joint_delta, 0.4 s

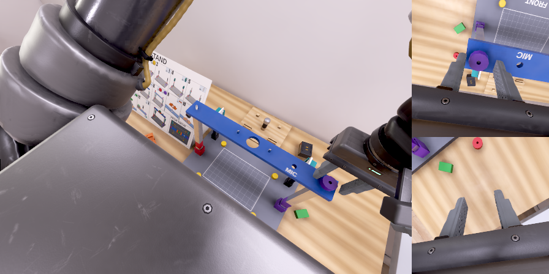R joints 103 70 -106 130 -61 4 -97, 417 -321 179, 15 37 -92, 93 -38 0, 41. L joints 133 -16 -104 107 -51 32 -144, 335 -104 296, 0 0 -100, 4 100 0, 42. Torso joints 714. Base. Camera 104 39 634, 41 30 -86, 59 -81 0

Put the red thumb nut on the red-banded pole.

R447271463417487438526500 L507606498601485486558500 B500500500
